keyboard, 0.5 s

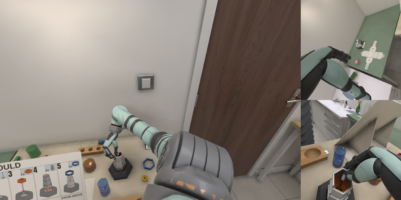R -164 620 436, 30 88 -36, -79 3 -61, 0, tips 14 34 105, 21 44 106, 6 45 105. L -467 188 -401, 0 100 0, 92 0 -39, 81, tips 13 10 103, 18 -89 104, 3 -90 105. Base. Head -67 33. Camera 747, 1 56 83, 100 -1 0

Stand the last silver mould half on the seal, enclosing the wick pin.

R> d1 f12
